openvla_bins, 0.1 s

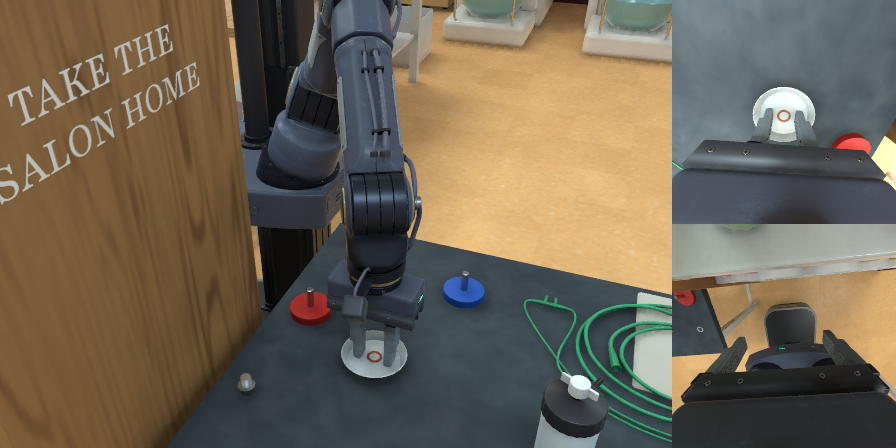R -308 -182 929, 2 84 55, -92 -20 35, 110. L 50 165 822, 2 84 55, -92 -21 35, 31. Camera 605, -2 -84 -55

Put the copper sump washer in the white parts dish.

128 128 128 128 128 128 255 128 128 128 128 128 128 79
